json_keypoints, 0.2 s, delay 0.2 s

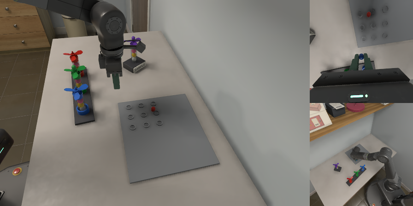R 535 270 123, 0 0 -100, 21 -98 0, 15. Base. Camera 670 -244 573, 1 69 -72, 100 4 5
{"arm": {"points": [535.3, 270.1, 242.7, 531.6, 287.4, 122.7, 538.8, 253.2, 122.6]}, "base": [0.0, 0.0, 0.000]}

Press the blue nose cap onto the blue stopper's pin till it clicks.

{"arm": {"points": [450.3, 243.2, 277.2, 447.6, 253.1, 157.2, 451.7, 233.5, 157.2]}, "base": [-0.2, 0.1, 0.000]}
